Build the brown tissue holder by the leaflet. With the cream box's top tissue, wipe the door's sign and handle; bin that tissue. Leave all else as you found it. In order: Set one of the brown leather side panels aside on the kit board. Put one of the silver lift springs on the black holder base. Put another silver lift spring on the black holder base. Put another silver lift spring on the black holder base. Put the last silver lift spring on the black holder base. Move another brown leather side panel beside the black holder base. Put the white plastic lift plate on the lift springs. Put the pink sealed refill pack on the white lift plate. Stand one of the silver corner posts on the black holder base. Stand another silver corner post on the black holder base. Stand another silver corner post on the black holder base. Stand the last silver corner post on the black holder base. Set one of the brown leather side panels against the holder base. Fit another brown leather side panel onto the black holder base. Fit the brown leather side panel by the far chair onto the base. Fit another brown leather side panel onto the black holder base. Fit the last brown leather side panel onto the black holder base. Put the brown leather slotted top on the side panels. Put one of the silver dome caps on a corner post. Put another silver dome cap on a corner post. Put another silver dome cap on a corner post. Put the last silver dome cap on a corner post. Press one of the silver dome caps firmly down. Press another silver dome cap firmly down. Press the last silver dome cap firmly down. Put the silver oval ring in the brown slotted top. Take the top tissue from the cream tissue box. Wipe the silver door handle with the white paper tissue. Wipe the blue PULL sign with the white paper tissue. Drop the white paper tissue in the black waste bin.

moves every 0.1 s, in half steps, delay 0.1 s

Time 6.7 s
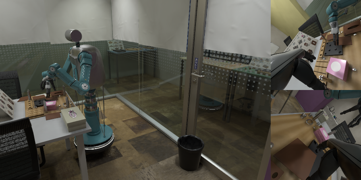C520 R277678708480597489548500412096t516479618i521610622m504610624e292648799 L314639644500600500596500473096t515512623i521394624m504394625e391636636

Rt500506504i500498501m500499500
Rt500504500i500494502m500497500
Rt500501500i500500501m500499500
Rt500503501m500500501
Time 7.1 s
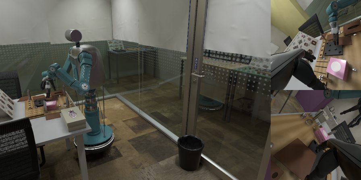C520 R277678708480597489548500412096t515484621i521604625m504606624e292648799 L314639644500600500596500473096t515512623i521394624m504394625e391636636

Rt500502502
hold
Rt500501501
hold
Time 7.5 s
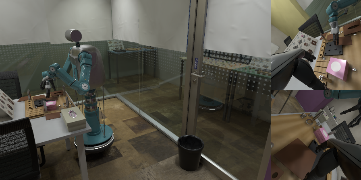C520 R277678708480597489548500412096t515487623i521605624m504607625e292648799 L314639644500600500596500473096t515512623i521394624m504394625e391636636

R498510500
R494526496498500500500
R492534496498502498500
R492532496
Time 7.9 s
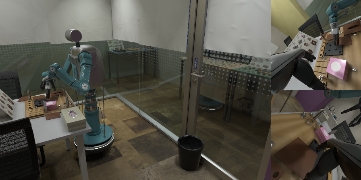C520 R276681708480597489547500412096t515487623i521605624m504607625e293648799 L314639644500600500596500473096t515512623i521394624m504394625e391636636

R494522498
R498510498
hold
hold
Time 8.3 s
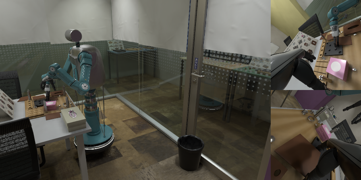C520 R275685708481597488547499412096t515488623i521605624m504607625e293649799 L314639644500600500596500473096t515512623i521394624m504394625e391636636

hold
Rt500504501i500495501m500494500
hold
hold
Rt500507502i500502500m500501500
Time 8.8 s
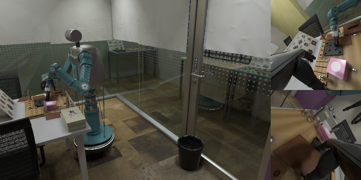C520 R275685707481597488547499412096t515488623i521601626m504602625e293649799 L314639644500600500596500473096t515512623i521394624m504394625e391636636

Rt500512503i501500500m500500501
Rt500515503i500496501m500498500
Ri500492502m500496500
Ri499490503m500495500
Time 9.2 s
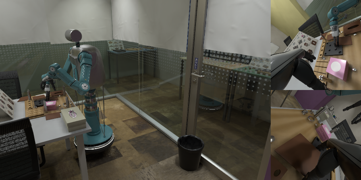C520 R275685708481597488547499412096t515493624i521604625m504603625e294649799 L314639644500600500596500473096t515512623i521394624m504394625e391636636

hold
hold
Rt501512502
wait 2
R500490500
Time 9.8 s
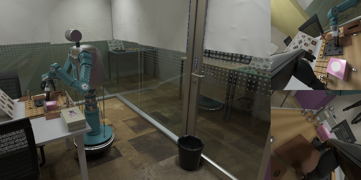C520 R275685708481597488547499412095t515492624i521603625m504602625e293649799 L314639644500600500596500473096t515512623i521394624m504394625e391636636

R500480500
R500474500
R500476500
R500484500
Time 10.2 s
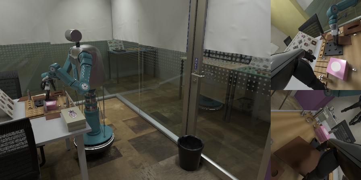C520 R275681708480597488547499412095t515492624i521602625m504601625e293648799 L314639644500600500596500473096t515512623i521394624m504394625e391636636

hold
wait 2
Rt500519503i500488503m500495501
Rt500526503i499483504m500493501
R500494500t500527503
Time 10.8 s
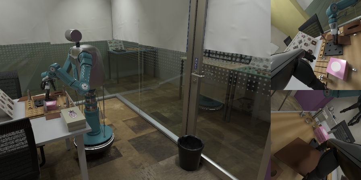C520 R275680708481597488547499412094t515492624i521602625m504601626e292648799 L314639644500600500596500473096t515512623i521394624m504394625e391636636

R500484500i499482503m500493500
R500478500
R500478500
R500482500
